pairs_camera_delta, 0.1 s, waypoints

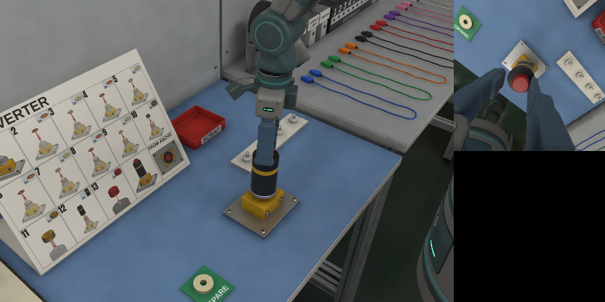R 82 -13 923, -2 77 64, 19 -62 76, 44. Base. Camera 748, 1 -77 -64

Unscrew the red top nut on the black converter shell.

position x=+1 y=+2 z=-1 rotation rx=+0.2 ry=+2.0 rz=+1.5 grip=-26 | base forward=+1 left=+0 turn_left=+0.0
